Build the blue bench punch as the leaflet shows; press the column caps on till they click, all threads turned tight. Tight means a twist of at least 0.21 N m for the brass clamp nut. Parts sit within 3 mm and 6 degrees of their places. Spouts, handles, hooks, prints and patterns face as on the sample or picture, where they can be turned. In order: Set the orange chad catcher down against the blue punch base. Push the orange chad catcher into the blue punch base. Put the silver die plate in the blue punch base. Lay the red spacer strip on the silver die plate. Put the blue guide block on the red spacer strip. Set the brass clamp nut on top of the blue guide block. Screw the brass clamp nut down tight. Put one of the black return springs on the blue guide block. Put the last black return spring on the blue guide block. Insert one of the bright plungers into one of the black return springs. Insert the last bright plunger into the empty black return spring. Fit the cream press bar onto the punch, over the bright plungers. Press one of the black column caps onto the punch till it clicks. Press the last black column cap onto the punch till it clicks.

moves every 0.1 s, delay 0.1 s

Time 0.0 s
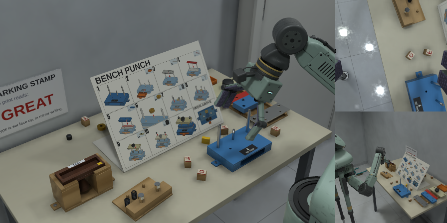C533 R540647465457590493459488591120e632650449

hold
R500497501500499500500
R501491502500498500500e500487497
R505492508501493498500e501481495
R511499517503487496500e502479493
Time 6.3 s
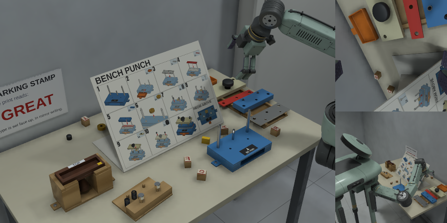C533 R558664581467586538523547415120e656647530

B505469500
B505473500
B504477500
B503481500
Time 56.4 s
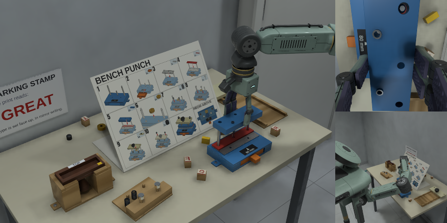C533 R553679520500600499438500578057e643626526

hold
R501499499
hold
R502499500
R501499500
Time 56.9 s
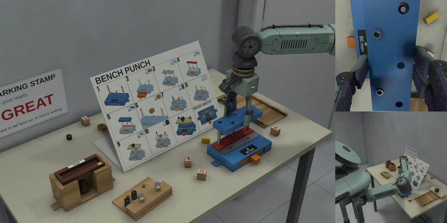C533 R553679520500600500438500578057e643626526

hold
R500499500
R500499500
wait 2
R500504500
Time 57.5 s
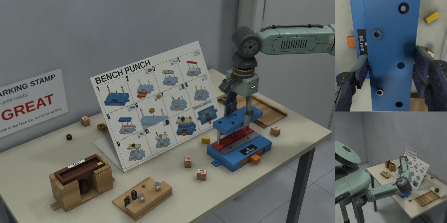C533 R553679520500600500438500579057e643626526

R500510500e500503501
R500518499e501505502
R500521499e501508503
R500523500e501510504
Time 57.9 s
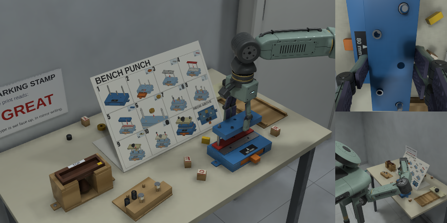C533 R553685520500600500438500579057e643627527

R500523500e500511504
R500518500e500508503
R500512499e501506502
R500507500e501503501
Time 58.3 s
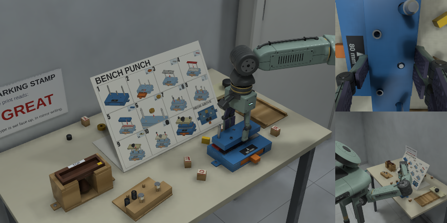C533 R553694520500600500438500579057e643631529

R500504500e501503501
R500501500e501500500
R500500500500499500512e500500500
R501500500e500500500
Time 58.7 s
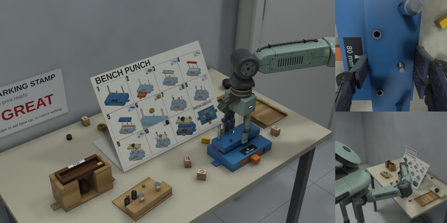C533 R553696520500600500438500579057e643633529

hold
hold
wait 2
R500493500
R501486501500499500500
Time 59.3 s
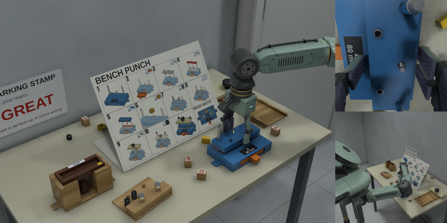C533 R553696520500600500438500578069e643633529

R507479505500492498500
R514477510501483496500
R521474516502473494500e509489496
R526473519503466492500e511489495
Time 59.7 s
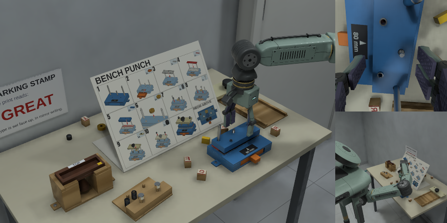C533 R556688522502600500429501570069e644630528

R529471522503463491500e513490495
R530472523503462491500e515491495
R531473524504461492500
R532476524505461492500
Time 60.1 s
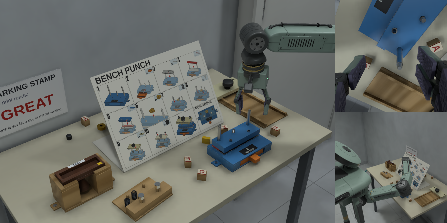C533 R567677530511599508405509528069e650626526

R532480525506461493500
R533483526506462493500e533499493
R534487527507462494500e538502491
R535490527508463495500e543506489
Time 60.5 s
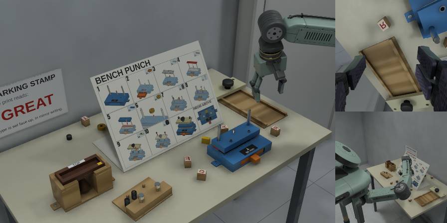C533 R580668540512597522405517476069e661626524

R530493524507468496500
R524494520506474497500
R516496514504481498500
R511498509502488499500
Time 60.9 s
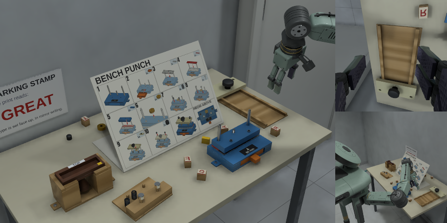C533 R593665550504594535426527438069e677629520

R505499504501494499500
hold
hold
hold
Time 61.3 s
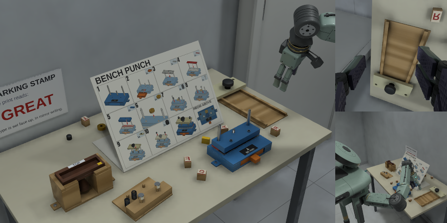C533 R596664553501593537434529431069e681632519

hold
hold
B502502500
B503505500
B505508500
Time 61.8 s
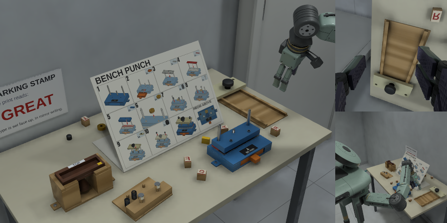C533 R595664552501593538434529431069e681632519

B505511500
B507514500
B508517500
B510519500
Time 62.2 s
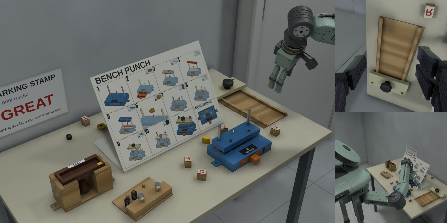C533 R590664550501593537434529431069e677632517

B511521501
B512524501
B513526500
B514529500
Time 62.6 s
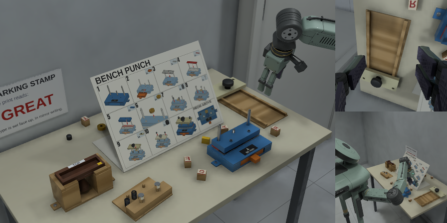C533 R581664546501593537434529431069e668632513

B516532500
B517533501
B518535500
B518536500
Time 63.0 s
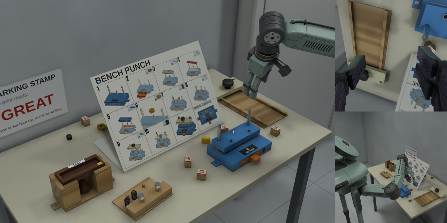C533 R567664539501593538434529431069e655632507

B519539500
B520541501
B521543501
B522544501
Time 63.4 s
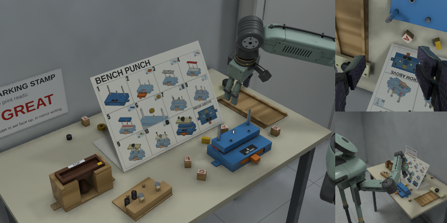C533 R551664532501593537434529431069e639632499

B522544500
B523545500
B524547500
B524548501
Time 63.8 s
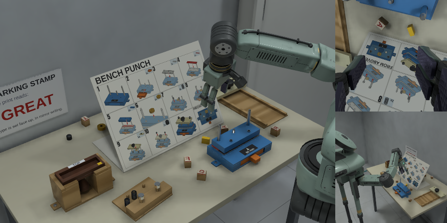C533 R533664523501593537434529431069e621632491

B524548501
B524549501
B525550500
B525548500
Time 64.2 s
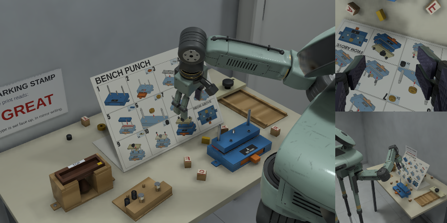C533 R512664513501593538434529430069e600632481

B525548501
B524549501
B524549501
B524548500
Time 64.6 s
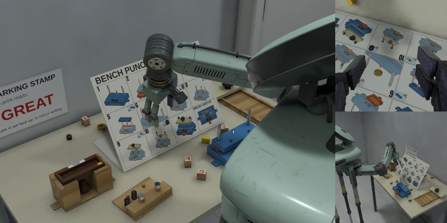C533 R492664503501593538434529430069e580632471

B524547500
B523546500
B523546501
B522545501
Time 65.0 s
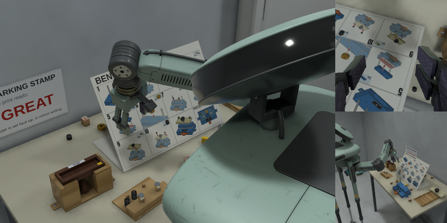C533 R472664494501593537434529430069e561632462

B521542501
B521541500
B520540500
B519538501
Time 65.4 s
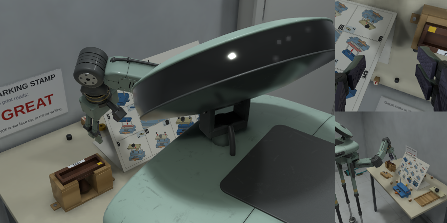C533 R454664485501593538434529430069e543632453

B518535501
B517534500
B516532500
B515530500
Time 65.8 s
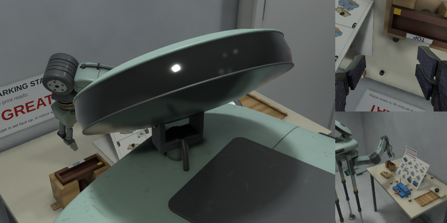C533 R439664478501593538435529430069e527632446

B514528501
B513525500
B511522500
B510519500
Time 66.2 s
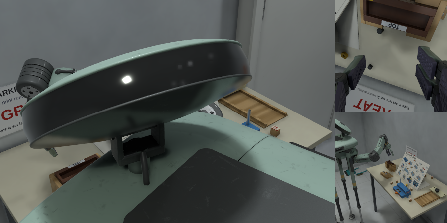C533 R428664472501593538435529430069e515632440

B508517501
B507515500
B506512500
B505509500
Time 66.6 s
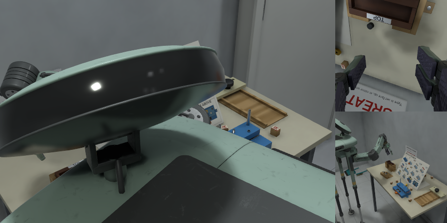C533 R421664469501593538435529430069e508632437

B503506500
B502504500
hold
hold
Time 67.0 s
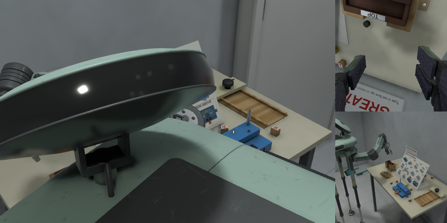C533 R419664468501593538435529430069e505632435

hold
hold
hold
R501496501
R502493503
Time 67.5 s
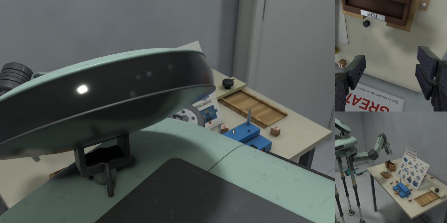C533 R419664468501593538435529430069e505632435

R505497506500501500500
R506505508
R504507506500501500500
hold
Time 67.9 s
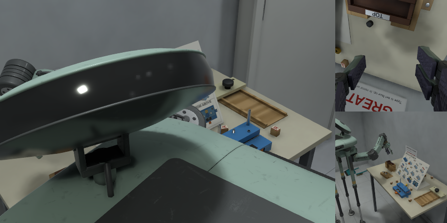C533 R421664470501593537434529430069e506632435

hold
hold
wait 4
R501500499
hold
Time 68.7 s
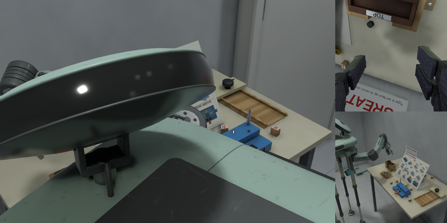C533 R421664470501593537434529431069e506632435

R500500500
hold
R500501503500499499474
R500502506499496498500
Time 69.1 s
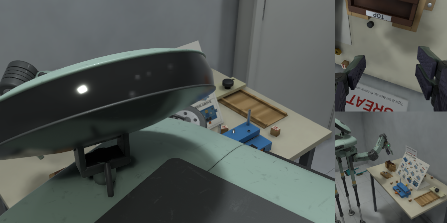C533 R421664470501593537434529431069e506632435

R499503513498492495500
R497504522497488492500
R496506530496484488500
R496508536496480486500e476496509
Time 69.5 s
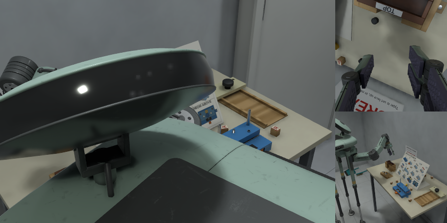C533 R420666477505594534446531422043e503633437

R496508540496478485500e473496509
R496508541495477484500e470497509
R496509542495476484500e468499510
R497509542495476484500e468500509
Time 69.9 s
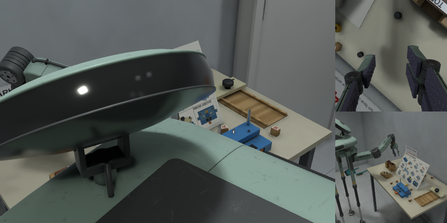C533 R419669493515594530480532408043e492632440

R499510544496476484500e467501508
R501511545496476483500e467503506
R505512545496476483500e469504505
R508514545496476484500e472506505
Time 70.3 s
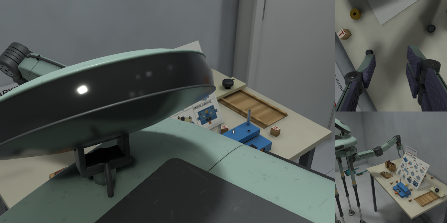C533 R419674511527592529519525405043e479633444

R514516546496477485500e476509505
R520518546496478485500e481512504
R525520544496480486500e486514503
R527520540497482488500e490513504
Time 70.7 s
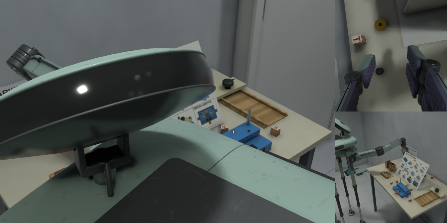C533 R425680529536587532551510415043e468636446

R525519534498485491500
R519519525499490494500
R514520517500494496500
R509518510
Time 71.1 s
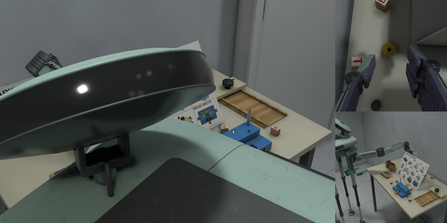C533 R435688541540584536566500425043e464642447

R505513506
R503506503
hold
hold
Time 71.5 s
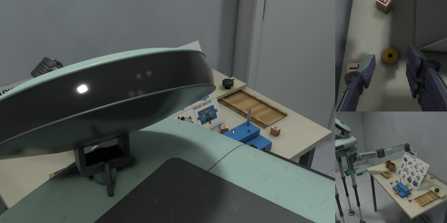C533 R436693544540584537567500426043e465645448

hold
R501505501
R503511504
R506518507
R508521508
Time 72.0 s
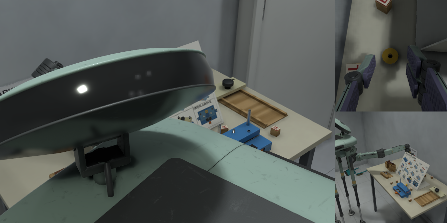C533 R437695544540584537567500426043e465646448

R507519507
R506516505
R503513504
R502511503
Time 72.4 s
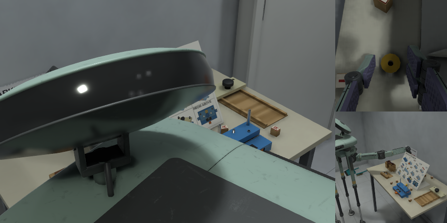C533 R440703547540584537567500426043e464651449

R501506501
hold
hold
R500500500500500500476
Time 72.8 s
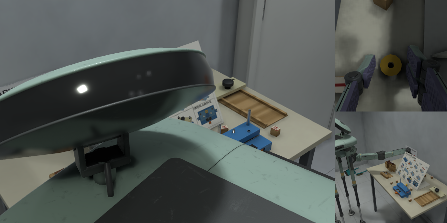C533 R440705548540584537567500426043e464652449

hold
hold
hold
hold
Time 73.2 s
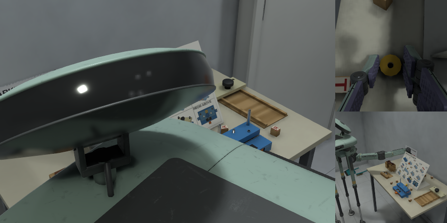C533 R440705548540584537567500426029e464652449

hold
hold
hold
hold
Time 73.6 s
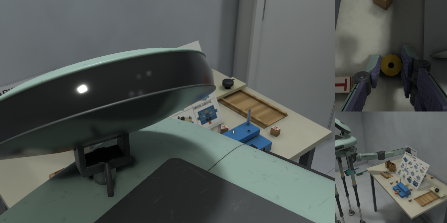C533 R440705548540584537567500426027e464652449

hold
R499493499
R497485498
R494475494e498482499
R489469490e499479497
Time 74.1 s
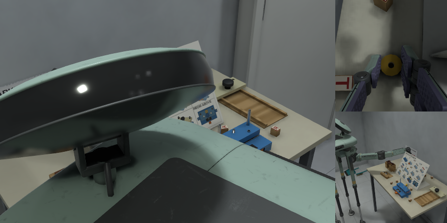C533 R440703547540584537567500426027e464651449

R483462483500498500500
R478460477499496500500
R474467469499491500500
R469474463499487500500
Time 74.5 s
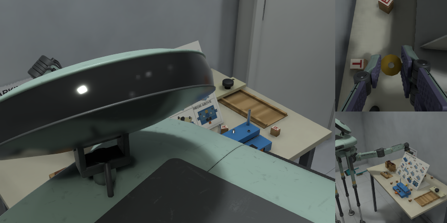C533 R434689541539584538569500428027e466642447

R468479459500484500500e524478493
R469481457499483500500e522479492
R472484454499482500500e523482492
R476487453499482500500e524486492
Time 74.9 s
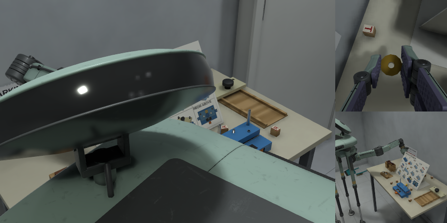C533 R421679525531583546583500444027e476633444

R480490451499481500500e525487491
R484492450499481500500e526491491
R487494451499481500500e526506496
R489495451499481500500e525510497
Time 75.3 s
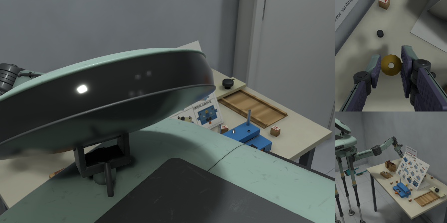C533 R413674505518583552595500467027e486628441

R491496451499481500500e524506495
R492496450499480500500e522500492
R492496450499480500500e521499492
R493497449499480500500
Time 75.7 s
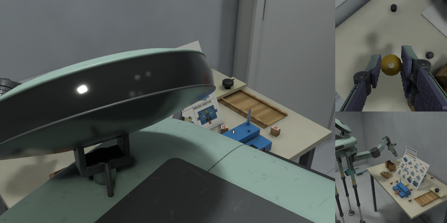C533 R409672485503583555600500494027e496630439

R493497450499481500500
R492498450499481500500
R492498451499481500500e512503496
R492498450499480500500e510503496
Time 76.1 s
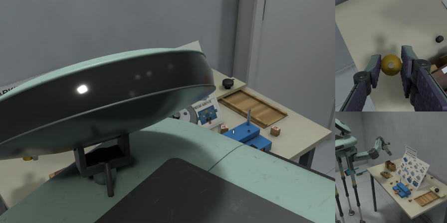C533 R406671465489583554598499521027e503630436

R493497450499480500500e508503497
R493497452499481500500
R494497459499484500500
R495498465499487500500
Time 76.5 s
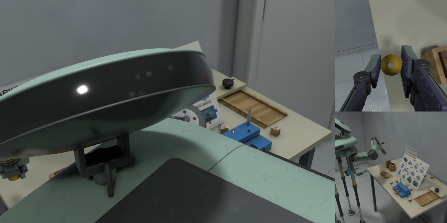C533 R403670445475583549589499546027e506631435

R496498475499490500500
R497499484499494500500
R498500493499497500500
R499500498
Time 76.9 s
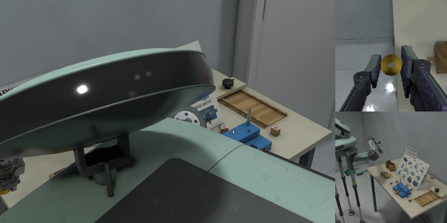C533 R402669434469584544581499558027e505633435

hold
hold
B500499500
B499498500
B498495500
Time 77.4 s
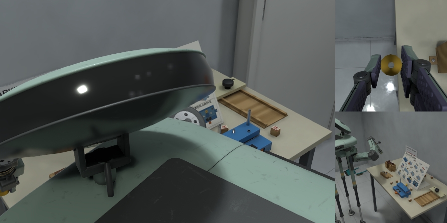C533 R402669434468584544581500559027e505633436

B497493500
B496490500
B494487500
B493484500
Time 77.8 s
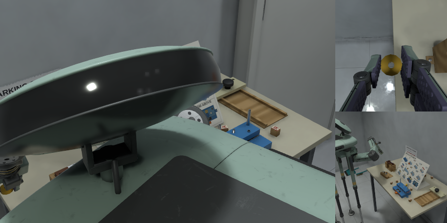C533 R404669435468584544581500559027e508633437

B492482500
B492480500
B491477500
B490474500
